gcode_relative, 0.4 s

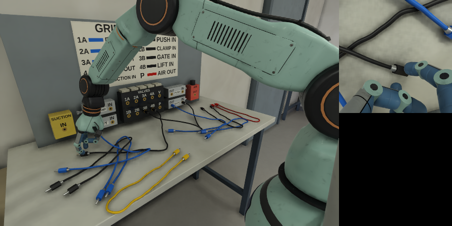R 598 274 31, 13 22 -97, 52 82 25, 33, tips 0 28 102, 19 12 147, -19 12 147. Base. Camera -57 398 413, 72 -59 -37, -63 -77 -1

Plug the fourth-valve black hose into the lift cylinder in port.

G91 G1 X2.0 Y0.4 Z-17.1 A0.0 B0.0 C0.0 S33.5
